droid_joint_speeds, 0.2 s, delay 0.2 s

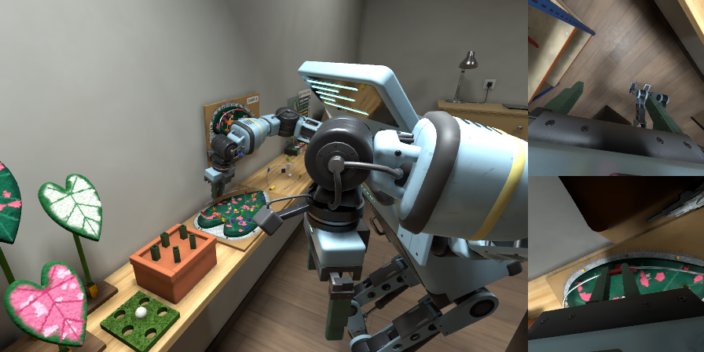R joints 142 30 -112 80 -87 80 -91, 644 -233 888, 20 -17 -97, -66 -75 0, 21. L joints 32 124 19 102 127 -97 21, 407 439 1081, 0 0 -100, 0 -100 0, 110. Torso joints 308. Base. Camera 502 732 1390, -4 -91 -41, -100 4 0

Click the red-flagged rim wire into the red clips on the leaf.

[-0.05, 0.00, -0.02, 0.02, -0.04, -0.05, 0.03, 1.00, 0.00, 0.00, 0.00, 0.00, 0.00, 0.00, 0.00, 0.00, 0.000, 0.000, 0.000, 0.00]
